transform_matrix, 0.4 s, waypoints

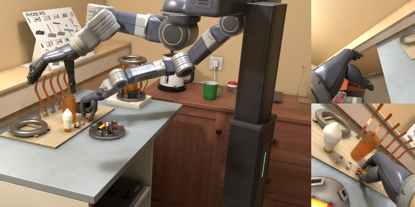R 590 99 29, 13 3 -99, 96 24 13, 1, tips 15 35 125, 16 59 126, 6 43 73, -10 40 64, -21 39 58. L 312 517 321, 17 9 -98, -86 -47 -20, 96, tips 15 12 123, 21 -106 124, 4 -106 125, -13 -107 122, -28 -104 102. Base. Camera -533 1236 637, 53 -79 -32, -82 -57 4
right matrix: -0.246 0.961 0.130 0.590 0.969 0.244 0.033 0.099 0.000 0.134 -0.991 0.029; gripper: 0.001; thumb: 0.015 0.035 0.125; index: 0.016 0.059 0.126; middle: 0.006 0.043 0.073; ring: -0.010 0.040 0.064; little: -0.021 0.039 0.058
left matrix: 0.479 -0.860 0.175 0.312 -0.878 -0.470 0.095 0.517 0.001 -0.199 -0.980 0.321; gripper: 0.096; thumb: 0.015 0.012 0.123; index: 0.021 -0.106 0.124; middle: 0.004 -0.106 0.125; ring: -0.013 -0.107 0.122; little: -0.028 -0.104 0.102
base: 0.000 0.000 0.000

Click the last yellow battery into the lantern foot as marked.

right matrix: -0.247 0.960 0.130 0.590 0.969 0.244 0.033 0.100 0.000 0.135 -0.991 0.032; gripper: 0.000; thumb: 0.016 0.043 0.123; index: 0.017 0.052 0.123; middle: 0.006 0.043 0.069; ring: -0.010 0.040 0.060; little: -0.021 0.040 0.055
